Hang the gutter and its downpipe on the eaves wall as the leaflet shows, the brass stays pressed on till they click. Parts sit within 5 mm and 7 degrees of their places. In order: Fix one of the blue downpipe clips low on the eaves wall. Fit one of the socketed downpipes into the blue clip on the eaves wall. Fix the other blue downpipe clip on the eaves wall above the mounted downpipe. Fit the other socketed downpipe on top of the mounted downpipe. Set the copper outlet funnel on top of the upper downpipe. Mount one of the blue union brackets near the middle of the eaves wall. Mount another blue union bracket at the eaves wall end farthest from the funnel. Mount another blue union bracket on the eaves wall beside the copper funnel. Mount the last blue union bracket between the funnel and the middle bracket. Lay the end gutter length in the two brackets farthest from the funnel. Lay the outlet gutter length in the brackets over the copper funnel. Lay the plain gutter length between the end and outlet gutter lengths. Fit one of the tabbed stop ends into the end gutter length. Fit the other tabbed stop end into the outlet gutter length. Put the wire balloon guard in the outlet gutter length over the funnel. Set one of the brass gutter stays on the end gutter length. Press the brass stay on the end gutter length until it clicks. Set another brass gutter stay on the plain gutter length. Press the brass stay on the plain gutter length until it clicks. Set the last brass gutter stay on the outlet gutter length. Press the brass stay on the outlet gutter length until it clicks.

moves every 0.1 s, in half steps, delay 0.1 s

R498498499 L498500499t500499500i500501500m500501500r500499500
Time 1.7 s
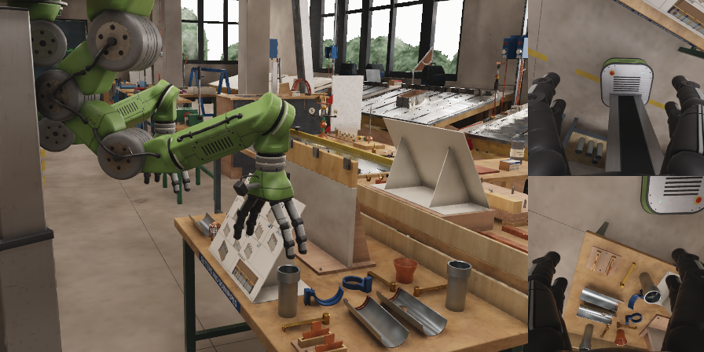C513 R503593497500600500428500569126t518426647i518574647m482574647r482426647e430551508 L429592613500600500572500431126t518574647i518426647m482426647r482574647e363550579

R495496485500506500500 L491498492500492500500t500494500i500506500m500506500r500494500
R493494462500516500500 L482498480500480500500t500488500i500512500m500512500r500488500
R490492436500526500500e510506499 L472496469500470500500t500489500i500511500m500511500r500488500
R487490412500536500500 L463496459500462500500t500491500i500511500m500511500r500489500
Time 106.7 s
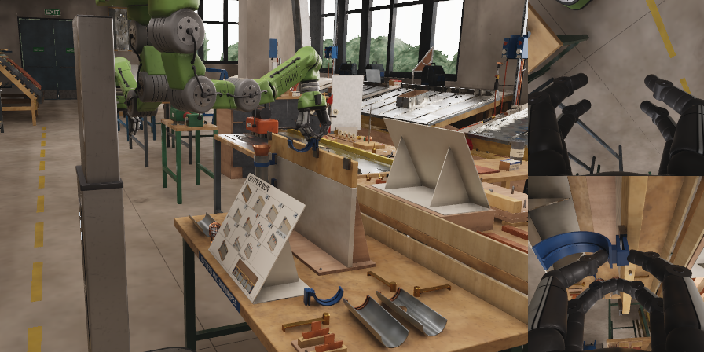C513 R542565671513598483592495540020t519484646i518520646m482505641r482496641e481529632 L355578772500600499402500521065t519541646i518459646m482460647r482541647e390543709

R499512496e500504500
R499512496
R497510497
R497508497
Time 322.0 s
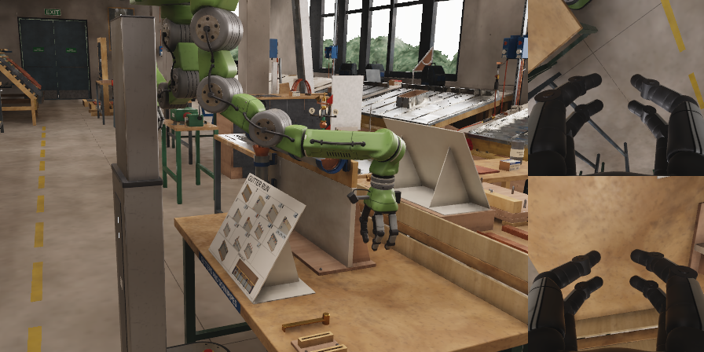C513 R573620566498600504474496597035t518475647i518525647m482525646r482475647e504547592 L380576782500600500402500521033t519524646i518475647m482476647r482524647e416536718

R429556444495492504500
R430556446495492504500
R427558444495492504500
R433558449495494504500
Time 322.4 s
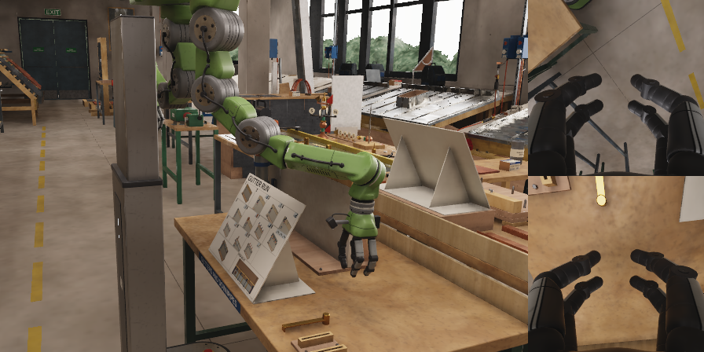C513 R558632554495600501469498595035t518475647i518525647m482525646r482475647e496552590 L380576782500600500402500521033t519524646i518475647m482476647r482524647e416536718

R440556453495494504500
R457550469495494504500
R477546486
R492530494
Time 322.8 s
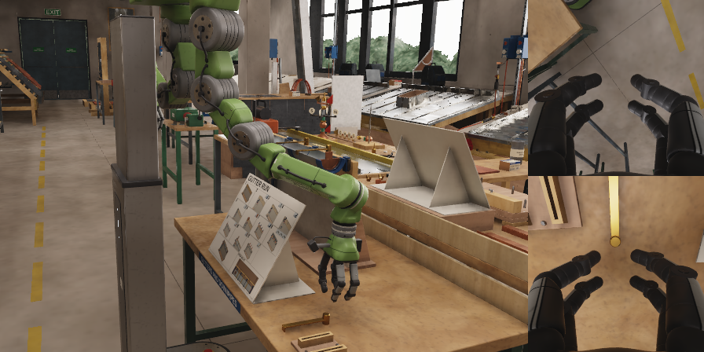C513 R546644545493600498464500593035t518475647i518525647m482525646r482475647e491556588 L380576782500600500402500521033t519524646i518475647m482476647r482524647e416536718

R498512499
hold
hold
hold
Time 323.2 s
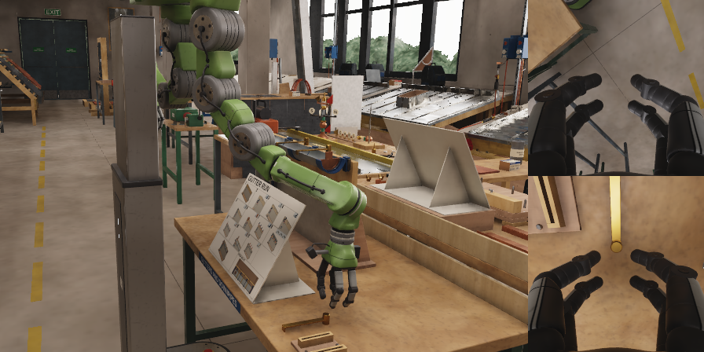C513 R546647545493600497465500594035t518475647i518525647m482525646r482475647e491556588 L380576782500600500402500521033t519524646i518475647m482476647r482524647e416536718

hold
hold
Re502486499
hold
hold
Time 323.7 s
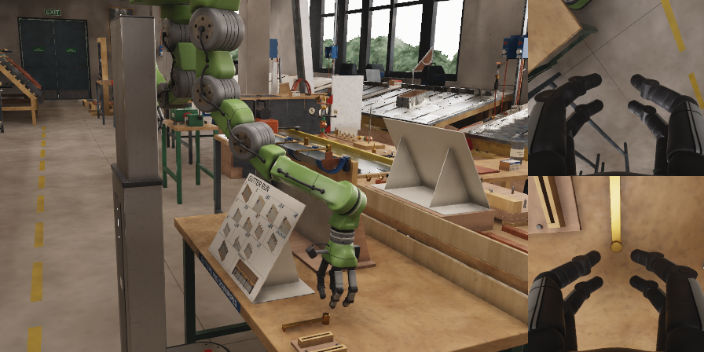C513 R546647545493600497465500593035t518475647i518525647m482525646r482475647e492556588 L380576782500600500402500521033t519524646i518475647m482476647r482524647e416536718

R499524502
R499548502
R498552501
R498542499
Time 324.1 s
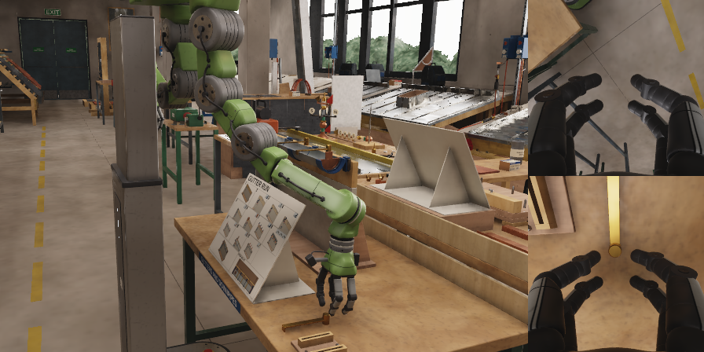C513 R545654545493600497464500593035t518475647i518525647m482525646r482475647e493556587 L380576782500600500402500521033t519524646i518475647m482476647r482524647e416536718

R498524499501500498500
hold
hold
hold
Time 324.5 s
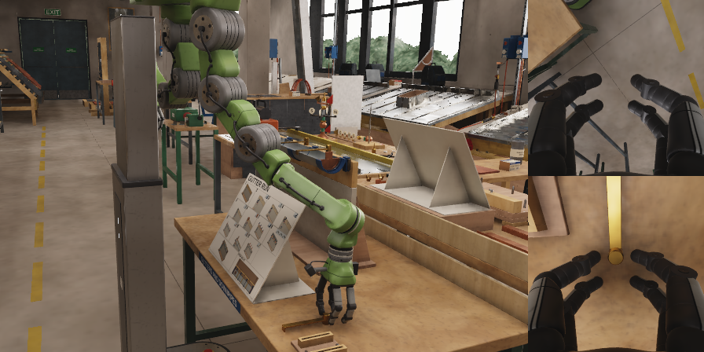C513 R545658545493600498465500593035t518475647i518525647m482525646r482475647e495557585 L380576782500600500402500521033t519524646i518475647m482476647r482524647e416536718

hold
Rt500503500i500497500m500497500r500503500
R500500500t500505500i500495500m500495500r500505500
Rt500505500i500495500r500505500
Rt500505500i500494500m500495500r500505500
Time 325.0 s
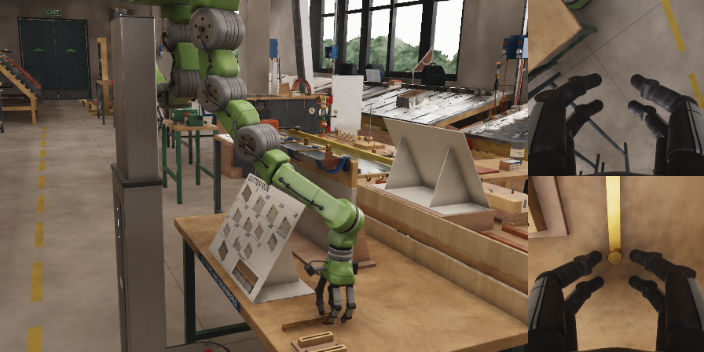C513 R545658545494600498465500594030t518478647i518523647m482523646r482477647e495557585 L380576782500600500402500521033t519524646i518475647m482476647r482524647e416536718

Rt500505500i500494500m500495500r500505500
Rt500505500i500494500m500495500r500505500
Rt500505500i500494500m500495500r500505500
Rt500501500i500494500m500495500r500505500
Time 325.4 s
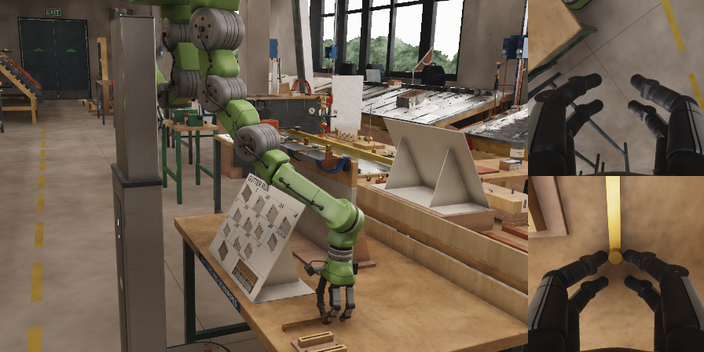C513 R545658545494600498465500594017t518484647i518516647m482517647r482483647e495557585 L380576782500600500402500521033t519524646i518475647m482476647r482524647e416536718

Ri500499499m500495500r500505500
Rm500495500r500505500
Rm500495500r500505500
Rm500495500r500505500
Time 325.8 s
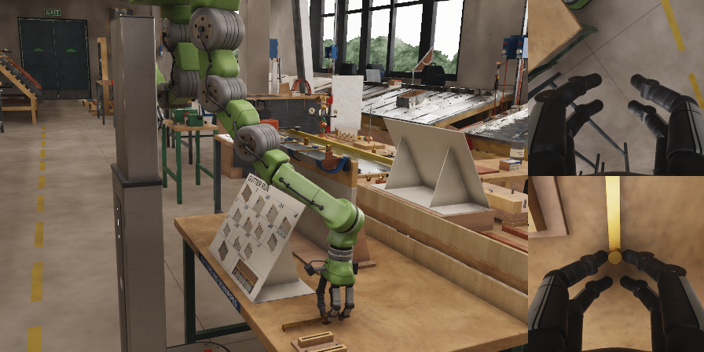C513 R545658545494600498465500594016t518484647i518516647m482512647r482488647e495557585 L380576782500600500402500521033t519524646i518475647m482476647r482524647e416536718

Rm500495500r500505500
Rm500497500r500503500
Rt500516493i500478490m500480489r500520489
Rt500527485i500463478m500466475r500534475
